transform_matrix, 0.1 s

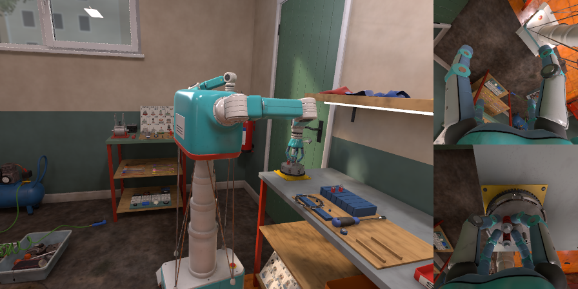R 521 -81 88, 0 0 -100, -81 -59 0, 31, tips 0 -21 123, 21 0 123, 0 24 124, -21 0 123. L 299 363 330, 0 0 -100, 0 -100 0, 126, tips 0 73 123, 73 0 123, 0 -73 123, -73 0 123. Base. Camera -366 -1096 482, 36 90 -24, 93 -36 3
right matrix: 0.592 -0.806 -0.001 0.521 -0.806 -0.592 -0.004 -0.081 0.003 0.004 -1.000 0.088; gripper: 0.031; thumb: 0.000 -0.021 0.123; index: 0.021 0.000 0.123; middle: 0.000 0.024 0.124; ring: -0.021 0.000 0.123
left matrix: 1.000 -0.001 -0.001 0.299 -0.001 -1.000 -0.001 0.363 -0.001 0.001 -1.000 0.330; gripper: 0.126; thumb: 0.000 0.073 0.123; index: 0.073 0.000 0.123; middle: 0.000 -0.073 0.123; ring: -0.073 0.000 0.123
base: 0.000 0.000 0.000

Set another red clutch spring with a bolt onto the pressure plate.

right matrix: 0.592 -0.806 0.001 0.522 -0.806 -0.592 -0.002 -0.084 0.003 0.000 -1.000 0.100; gripper: 0.023; thumb: 0.000 -0.017 0.121; index: 0.014 0.000 0.120; middle: 0.000 0.016 0.121; ring: -0.013 0.000 0.120
left matrix: 1.000 -0.001 0.000 0.299 -0.001 -1.000 -0.001 0.363 0.000 0.001 -1.000 0.330
